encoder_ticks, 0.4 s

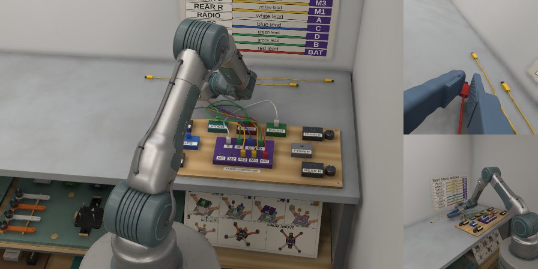R joints 40 47 97 86 64 33, 659 -229 824, 73 57 -39, 64 -76 10, 10. Torso joints 26. Base. Camera -898 60 1964, 74 -16 -65, -24 -97 -3
2498,2582,3150,3026,2782,2426,10,26,0,0,2048

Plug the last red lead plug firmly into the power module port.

2529,2521,3016,2751,2734,2708,0,26,0,0,2048
